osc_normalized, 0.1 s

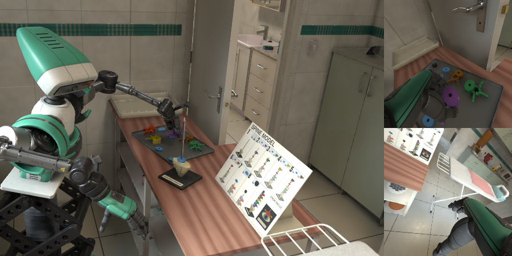R 370 -456 227, 0 0 -100, 100 0 0, 96, tips 15 -12 123, 21 106 124, 4 106 125, -13 107 122, -28 104 102. L 526 461 108, 36 3 -93, 6 -100 0, 31, tips 15 -16 124, 15 -79 126, 6 -44 64, -10 -41 57, -22 -41 52. Base. Camera 495 -1348 958, 5 91 -41, 100 -2 7

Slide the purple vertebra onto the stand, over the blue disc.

[0.000, 0.000, 0.000, 0.000, 0.000, 0.000, -1.00, 0.000, 0.000, 0.000, 0.000, 0.000, 0.000, 0.000, 0.000, 0.000, 0.000, 0.000, 0.000, 0.000, 0.000, 0.000, 0.009, -0.062, 0.078, -0.003, -0.005, -0.174, 0.67, 0.000, 0.000, 0.000, 0.000, 0.000, 0.000, 0.000, 0.000, 0.000, 0.000, -0.006, -0.004, -0.002, -0.004, -0.006, 0.000, 0.000, 0.000]
